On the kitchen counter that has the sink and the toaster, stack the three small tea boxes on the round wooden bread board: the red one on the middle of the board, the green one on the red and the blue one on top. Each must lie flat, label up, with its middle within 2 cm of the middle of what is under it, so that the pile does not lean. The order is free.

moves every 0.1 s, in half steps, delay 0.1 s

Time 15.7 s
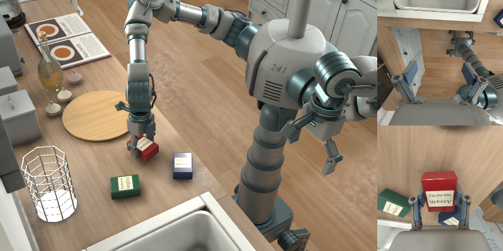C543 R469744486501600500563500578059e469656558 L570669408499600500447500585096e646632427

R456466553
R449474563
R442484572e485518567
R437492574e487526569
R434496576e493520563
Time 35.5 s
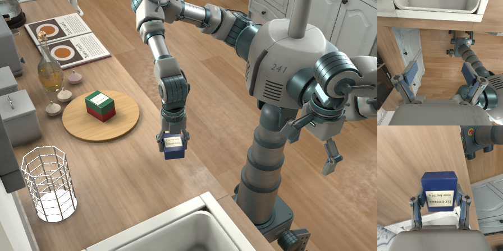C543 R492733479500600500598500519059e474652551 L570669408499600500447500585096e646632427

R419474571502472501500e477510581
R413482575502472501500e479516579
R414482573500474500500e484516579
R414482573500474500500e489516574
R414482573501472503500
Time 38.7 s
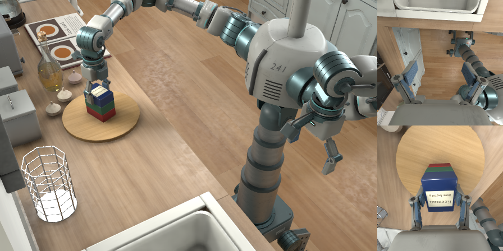C543 R429730531501600500563500578059e467666602 L570669408499600500447500585096e646632427

hold
R501496503
hold
R501496503
R501490503499500502520
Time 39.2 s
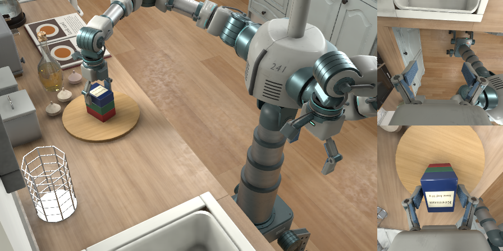C543 R429731531501600500562500578076e467666602 L569669408499600500447500585096e646632427

R502478501
R503462503
R506452508
R511442518
R518434529
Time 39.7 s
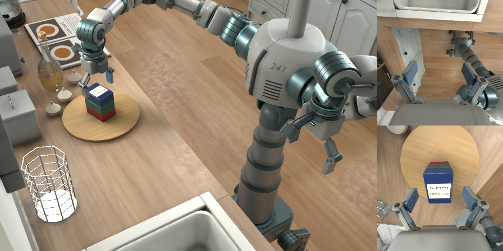C543 R429724532500600500562501578096e468664603 L569669408499600500447500585096e646632427

R525432539e519478531
R530432545e522480536
R531442548501500498500e521488538
R529458547
R525472539
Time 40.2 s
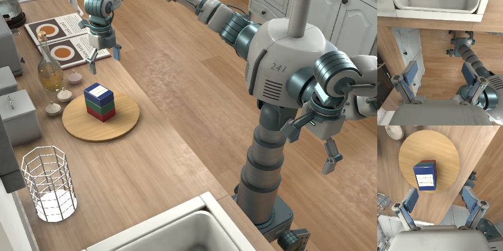C543 R436706543500600499562501578096e473660613 L570669408499600500447500585096e646632427

R519480531
R512488521
hold
R504496501
hold
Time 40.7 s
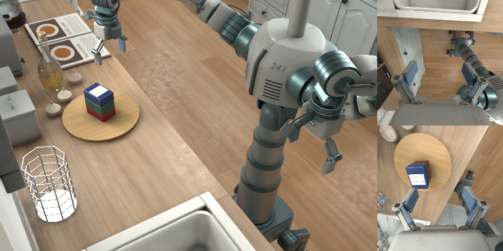C543 R440703548500600499562500578096e476661619 L569669408499600500447500585096e646632427

hold
hold
R501498503
hold
hold
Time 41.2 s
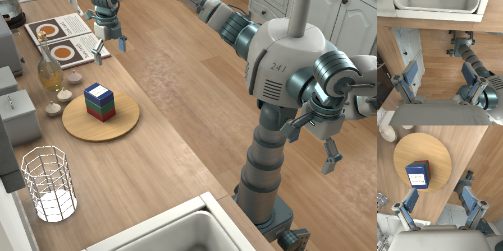C543 R440703548500600500562500578096e476660619 L569669408499600500447500585096e646632427

hold
hold
hold
hold
hold
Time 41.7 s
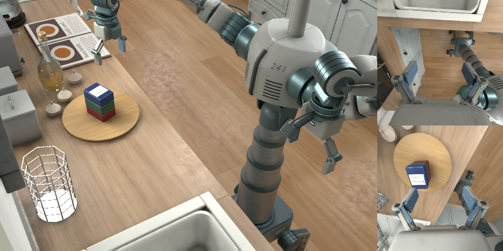C543 R440703548500600500563500578096e476661619 L569669408499600500447500585096e646632427

done
